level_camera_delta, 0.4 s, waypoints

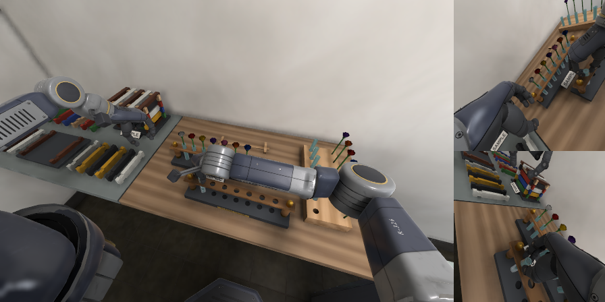R -90 517 356, -6 100 0, -41 -2 91, 11, tips 14 33 125, 24 60 126, 6 58 125, -10 40 62, -21 40 57. L -279 404 433, 0 100 0, -66 0 -76, 32, tips 14 -23 124, 24 -70 125, 6 -70 125, -10 -40 66, -22 -39 59. Base. Camera 631, 0 73 68, 100 0 0

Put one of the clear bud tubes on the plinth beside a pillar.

R506477500500500500516t500492500i500509500m500510501r500500502l500500502 L500500500500500500499t500500500i500500500m500500500r500500499l500500500 B500500500
